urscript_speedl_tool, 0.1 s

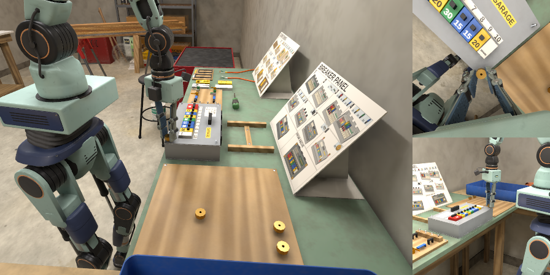R -116 397 666, 1 100 0, 85 0 -53, 24. Base. Camera 486, 1 53 85, 100 -1 0

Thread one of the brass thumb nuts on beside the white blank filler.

speedl(in_tool([0.000, 0.000, 0.000, -0.01, -0.04, 1.12]), a=5)
rq_move(229)
set_base([0.000, 0.000, 0.00])
